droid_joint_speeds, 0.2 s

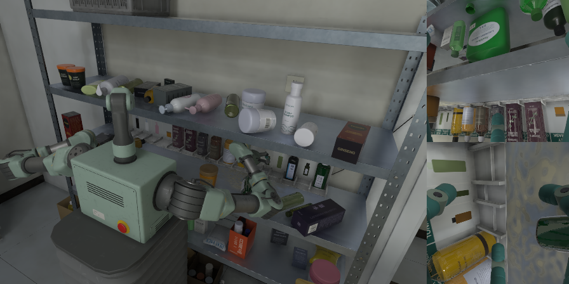R joints 60 32 -48 104 67 -126 -57, 651 -260 1086, 67 -26 -69, -52 51 -69, 96, tips 0 -56 146, 48 28 146, -48 28 147. L joints -47 66 50 139 102 -83 -34, 326 395 1026, 46 -25 -85, 2 96 -27, 142, tips 0 82 147, 71 -41 147, -71 -41 147. Torso joints 451. Base. Camera -475 -539 1766, 81 39 -44, 46 -89 5

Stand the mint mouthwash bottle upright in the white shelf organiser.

[0.07, -0.22, 0.03, -0.06, 0.44, -0.59, 0.63, 0.32, 0.000, 0.000, 0.000, 0.000, 0.000, 0.000, 0.000, 0.000, 0.000, 0.00, 0.00, 0.00, 0.00, 0.00, 0.00, -0.01, 0.00, 0.000, 0.000, 0.000, 0.000, 0.000, 0.000, 0.000, 0.000, 0.000, 0.000, 0.000, 0.000, 0.00]
